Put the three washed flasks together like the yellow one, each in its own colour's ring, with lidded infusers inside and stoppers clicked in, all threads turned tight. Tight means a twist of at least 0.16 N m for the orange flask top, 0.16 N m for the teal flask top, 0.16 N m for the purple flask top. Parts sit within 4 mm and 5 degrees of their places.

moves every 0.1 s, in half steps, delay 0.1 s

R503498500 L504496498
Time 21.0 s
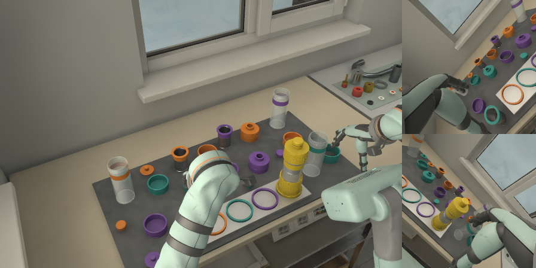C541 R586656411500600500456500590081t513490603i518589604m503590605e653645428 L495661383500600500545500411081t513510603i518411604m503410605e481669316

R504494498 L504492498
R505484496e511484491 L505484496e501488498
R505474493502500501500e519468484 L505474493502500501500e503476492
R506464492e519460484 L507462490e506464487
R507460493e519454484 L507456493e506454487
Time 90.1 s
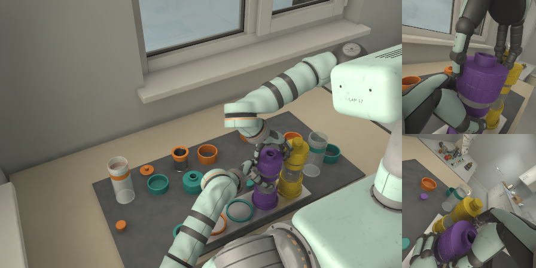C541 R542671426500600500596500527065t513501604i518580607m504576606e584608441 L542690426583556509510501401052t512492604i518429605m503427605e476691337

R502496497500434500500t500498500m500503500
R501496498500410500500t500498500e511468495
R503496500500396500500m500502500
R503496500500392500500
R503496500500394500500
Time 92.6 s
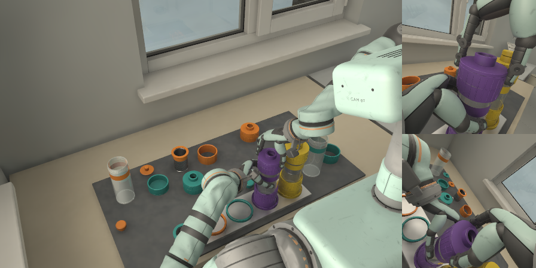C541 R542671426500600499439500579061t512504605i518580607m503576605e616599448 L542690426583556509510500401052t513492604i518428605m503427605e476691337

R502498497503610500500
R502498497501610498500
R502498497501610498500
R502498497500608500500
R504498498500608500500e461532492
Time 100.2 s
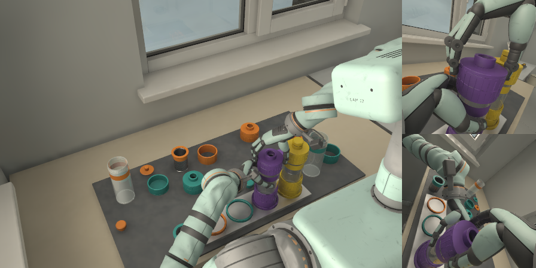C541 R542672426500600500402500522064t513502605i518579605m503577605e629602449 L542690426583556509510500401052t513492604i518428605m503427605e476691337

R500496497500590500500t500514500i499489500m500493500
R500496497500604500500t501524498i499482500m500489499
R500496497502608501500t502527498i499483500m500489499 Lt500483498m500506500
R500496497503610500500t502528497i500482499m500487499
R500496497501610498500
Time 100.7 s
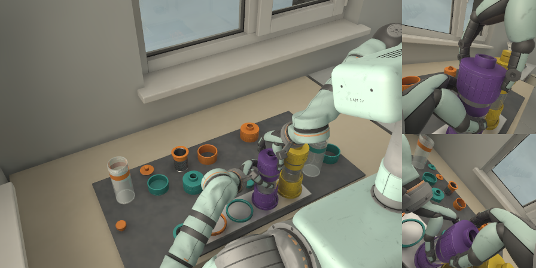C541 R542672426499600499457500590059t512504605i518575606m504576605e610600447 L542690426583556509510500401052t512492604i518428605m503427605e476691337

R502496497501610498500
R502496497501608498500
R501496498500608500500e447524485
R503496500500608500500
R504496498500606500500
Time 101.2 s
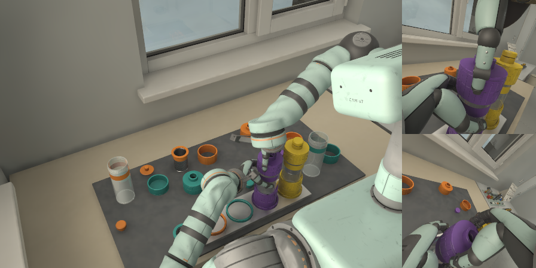C541 R542672426499600500557500582059t512504605i519575606m503575605e588601441 L542690426583556509510501401052t512492604i518428605m503427605e476691337

R502496497500596500500e483542503
R504496498500580500500
R504496498500546500500
hold
hold
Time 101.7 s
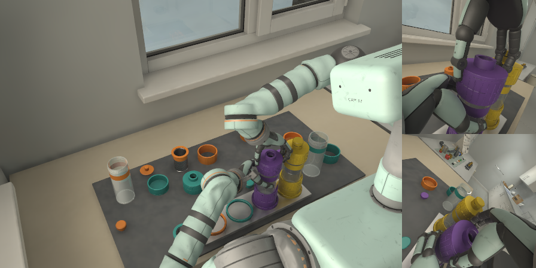C541 R542673426500600500596500526059t513503605i519575606m503575606e584610442 L542690426583556509510501401052t512492604i518429605m503427605e476691337

Rt501522499i499487500m500492499
R503494500500500500500t500507500i500496500m500497500 Lt502482498
Rt500499500i500501500m500501500
R503496500500494500500t500499500i500501500m500501500
R501496498500464500500t500499500i500502500m500502500
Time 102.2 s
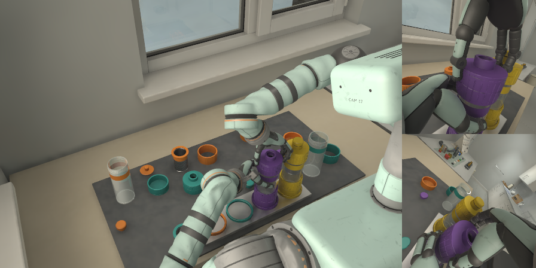C541 R542672426500600500596500527062t513501605i519576606m503576606e585610442 L542690426583556509510501401052t512492604i518429605m503427605e475691337

R502496497502430501500t500499500i500502500m500503500
R502496497502408501500t500495500i500507500m500507500e511464495
R504496498501396498500t499493500
R503498500501392498500t500496500i499504500
R503498500500394500500t500499500e549482517
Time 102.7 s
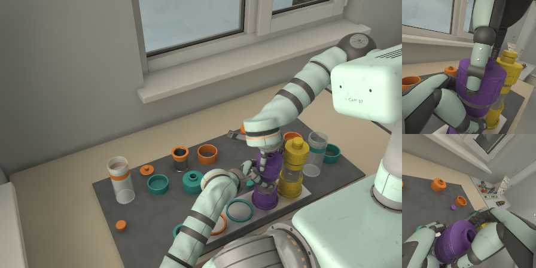C541 R542672426500600501550499587076t513495605i519583606m503583606e587602440 L542690426583556509510501401052t512492604i518428605m503427605e476691337

R503496500500402500500
R503496500500418500500t500502500i500498500m500498500
R502498497500452500500t500504500i500496500m500496500
R502498497i500496500
Rt500503500i500496500m500496500
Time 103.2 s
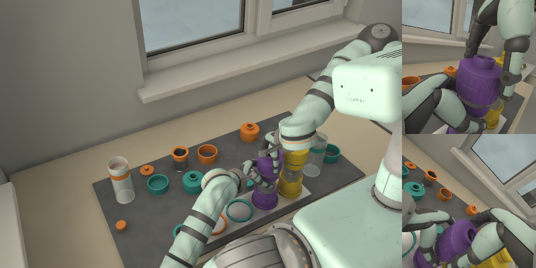C541 R542672426500600501481499598070t513498605i518580606m503581606e599598444 L542690426582556509510500401052t512492604i517428605m503427605e475691337

Rt500503500i500496500m500496500
Rt500503500i500496500m500496500
R503498500500504500500t500503500i500501500m500495500
R503496500500524500500t500503500i500502500m500495500
R501496498499550502500t500499500i500499500m500500499
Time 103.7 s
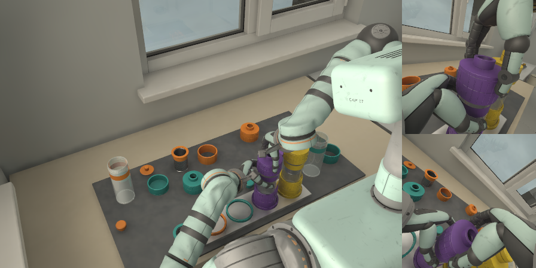C541 R542672426500600501485499599063t513502605i518578606m504576606e599598444 L542690426583556509510501401052t512492604i517428605m503427605e476691337

R500498497499576502500t501510500i500492500m500497499
R500498497500590500500t501521499i499485500m500494499e450522487
R501496498501582498500t502529497i499482499m500491499
R501496498500562500500
R504496498500534500500t502528497i499481499m500489499
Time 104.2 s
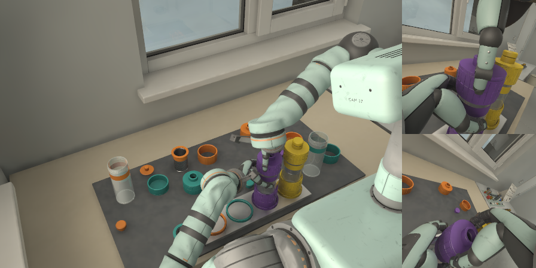C541 R542672426500600500553500585059t512504605i518576605m503575605e588601441 L541690426583556509510500401052t512492604i518428605m503427606e476691337

hold
hold
Rm501490499
R501496498500506500500
R500496500500540500500
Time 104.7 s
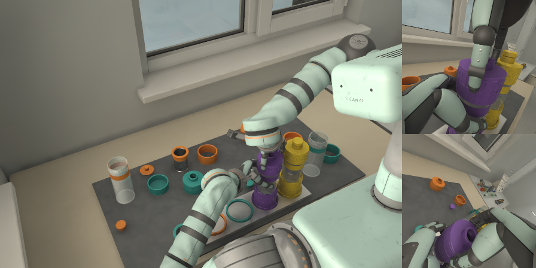C541 R542672426500600500561500579059t512504605i518575606m503574605e587602440 L542690426583556509510500401052t512492604i518428605m503427606e476691337

R501498498502578501500
R503498500502592501500
R503496500500588500500
R503496500500554500500t503529497
R504496498500518500500
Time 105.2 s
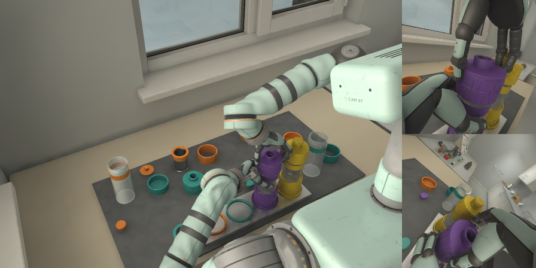C541 R542672426500600500598500521059t512504605i518575606m503574605e584609441 L542690426583556509510500401052t513492604i518428605m503427606e476691337

hold
hold
Rt502522498i499486499m500493499
Rt501507500i500495500m500498500
Rt500499500i500501500m500501500
R503496500500494500500t500499500i500501500
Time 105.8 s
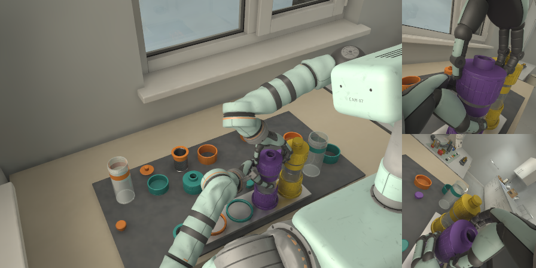C541 R542672426500600500598500518060t513502605i518576605m503574605e584610441 L542690426583556509510500401052t513492604i518428605m503427606e476691337

R503496500500460500500t500499500i500502500m500502500
R501496498500422500500t500499500i500503500m500503500
R502496497500402500500t500495500i500506500m500508500e511464495
R504496498500394500500t500494500m500508500
R503498500500392500500t500496500m500505500
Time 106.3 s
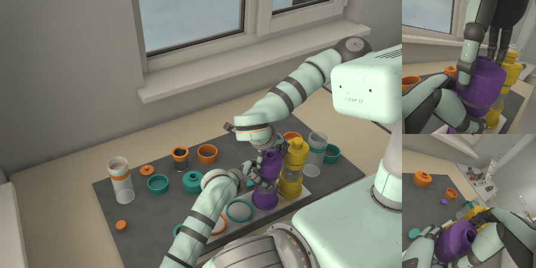C541 R542672426500600500570500571071t513498605i518581605m503581605e585604440 L542690426583556509510501401052t512492604i518428605m503427606e476691337

R503498500500392500500i500501500
R503498500500398500500e557484520
R504496498500410500500t500502500i500497500m500498500
R504496498500446500500t500505500i500495500m500495500
R501498498
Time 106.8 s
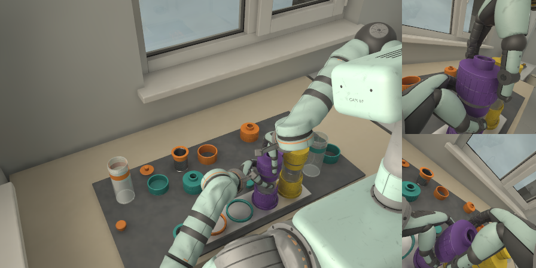C541 R542672426500600501484499599073t513496605i518581606m503583605e597597443 L542690426583556509510500401052t512492604i517428605m503427606e476691337

R498498499499498502500t500504500i500496500m500495500
Rt500504500i500496500m500495500
R501498498500502500500t500504500i500495500m500495500
R504498498500506500500t500504500i500501500m500495500
R504496498500526500500i500497500m500499500
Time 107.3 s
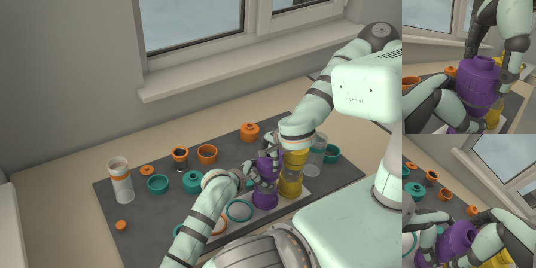C541 R542672426500600500482500598062t513501605i518576605m503576605e599597444 L542690426583556509510501401052t512492604i518428605m503427606e476691337

R501496498500550500500t501515500i499490500m500496499
R500498497500574500500t501525498i499482499m500492499
R500498497500590500500t502528497i499481499m500490499
R501496498500582500500t502529497i499480499m500489499e463524491
R504496498500562500500
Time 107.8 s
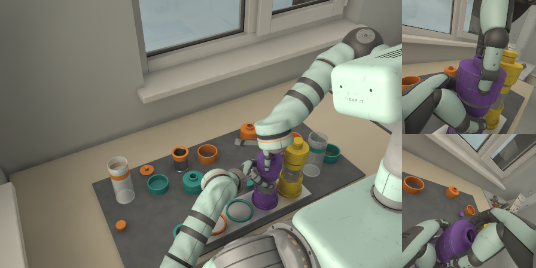C541 R542672426500600500542500591059t512504605i518575605m503575605e589598440 L542690426583556509510500401052t512492604i518428605m503427606e476691337

R504496498502534501500t502529496
hold
R504496498500502500500
hold
R501496498500506500500
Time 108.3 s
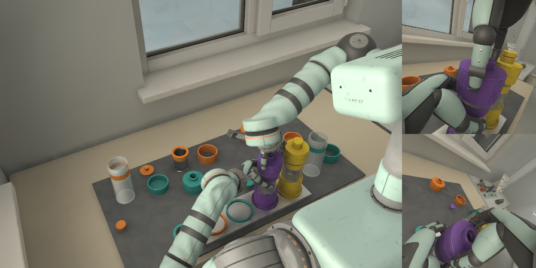C541 R542672426500600500561500579059t511504605i518575605m503575605e586601440 L542690426583556509510501401052t512492604i518428605m503427606e475691337

R500496500500540500500
R503496500500578500500t505529496i499480498
R503498500500594500500e493544507
R501496498500590500500
R504496498500556500500
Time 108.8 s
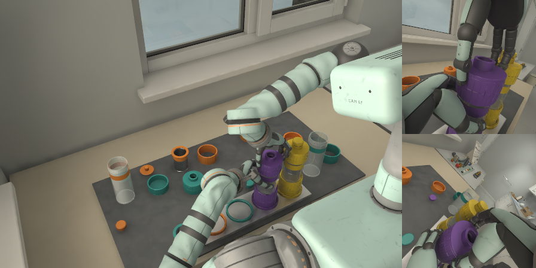C541 R542672426500600500594500534058t508503604i520574605m503575605e584607440 L542690426583556508510500400052t510492604i518429605m503426606e475691337

Rt511530497 Lt505483498i498510499m500506500
hold
Rt514530497i496482499
R501496498t510523499i497487499m500493499
Rt502508501i499495500m500498500
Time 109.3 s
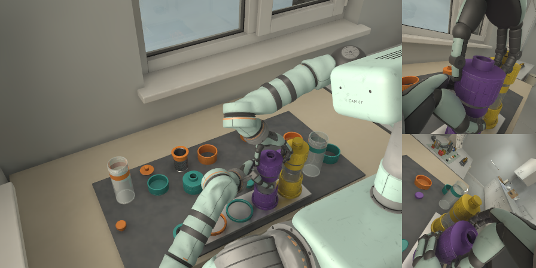C541 R542672426500600500598500519059t509502604i520574605m503574605e584610441 L542690426583556508509500400051t510491604i518429605m504426607e475692338

Rt498500500i501500500m500501500 Lt505487499i499508499m500505499
Rt498499500i500501500m500502500 Lt501496500i500503500m500502500
Rt500499500i500502500m500503500 Lt499500500i500499500m500499500
R501486498t500499500i500503500m500503500 Lt498501500i500499500m500498500
R501472498t501496500i500507500m500506500 L498496499t499502500i500498500m500498500e507500497
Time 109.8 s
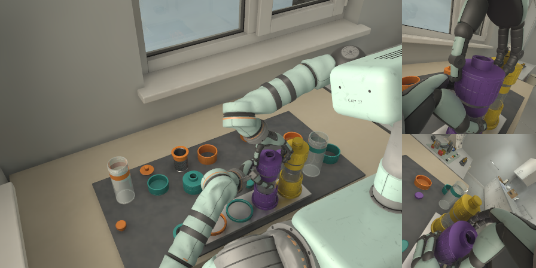C541 R542672426500600500598499519065t507499604i521576605m504576605e584610441 L542690426583556509510501401054t511493604i518427605m504426607e475692337

R503456500t504493500i498509500m500508500 L491490496t499502500i500498500m500497500
R502446501t506501501i497497500m500497500e506450487 L482484495t500507500i500495500m500495500
R497452510500498500500t505511501i497488500m500489500e503454485 L472476495t501512500i500489500m500490499
R492464526500496500500i499489500e500464486 L462470495t502510500i499490500m500493499
R491486547500494500500t501509500i500497500m500495500 L462470495i499496500m500497499
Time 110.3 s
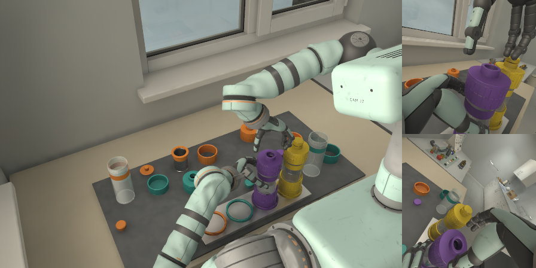C541 R541661428500600500598500520060t512501605i518574606m504574606e585600439 L536686425583556509511500401073t511503605i518417606m504417606e473689336

R493506566500492500500t500507500i500497500m500497500 L466474496t501503500i499498500m500497500
R503528576500488500500t500503500i500495500m500497500 L470484501499500504500t501503500m500497500
R514542581502486501500t500499500i500499500m500498500 L471492506499502509500
R524550581502486501500t500501500i500499500 L455496512497502518500
R530556575502486501500t501507499i500495499m500497499 L434498517497504525500
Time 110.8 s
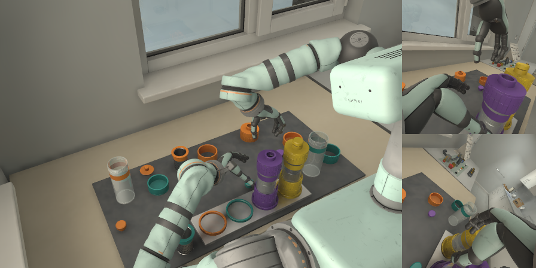C541 R541667447500600500596500529049t513508605i518569606m504569606e587600440 L526682426580560508510500400081t513508604i517413605m504413606e465683335

R534560570502486501500t500499500i500499500m500500499 L419502521498504530500
R539562567502488501500t500501500i500499500m500499500 L412504521497506535500e470456515
R545564561502488501500t500498500i500502500m500501500 L412508521498506538500
R548566556502486501500 L417510520498504538500
R549568549500488500500m500501500e537548521 L420514519498504538500
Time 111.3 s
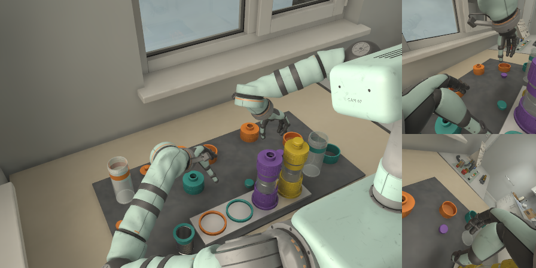C541 R551685466500600500591500540045t513510605i518567605m504568605e595610446 L501685432558582503505500400081t513508604i517413605m504413606e456671339

R546570542500490500500i500501500e532552518 L422518521499506539500
R540568533502492501500e525550513 L422522521501504537500
R530562524e514546508 L420526519501504537500
R516544512502498501500e505536503 L420534519501504537500
R508526503 L421540518499504536500
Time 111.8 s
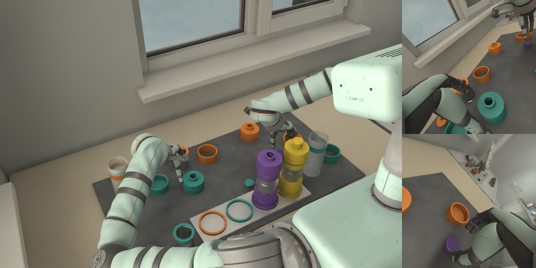C541 R561703476500600500588500547046t513510605i518568605m504569605e603622451 L478693438526596500500500400081t513508604i517413605m504413606e453664342

R503510500 L430544516500504534500
L441544514502502528500
R502498497 L459534510501502520500
L477522505501502513500
L492508501
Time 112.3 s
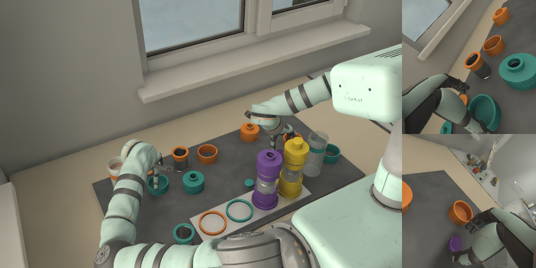C541 R561706476500600500588500547046t513510605i518568605m504569605e603625451 L460704442502600500496500400081t513508604i517413605m504413606e455665345

L501500498
hold
hold
R504504501
R506512502t500503500i500497500m500497500
R504520501t500505500i500495500m500495500
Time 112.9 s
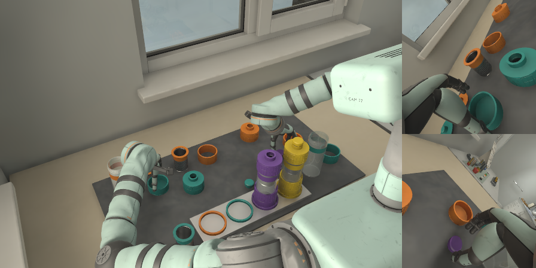C541 R561707477500600500588500547046t513510605i518568605m504569605e603626451 L459705442501600500496500400081t513508604i517413605m504413606e455666345

R503524500i500495500
R501522498t500505500i500495500m500495500
R501514498t500504500i500495500m500495500
R501508498t500505500i500495500m500495500
R503504500t500505500i500495500m500495500
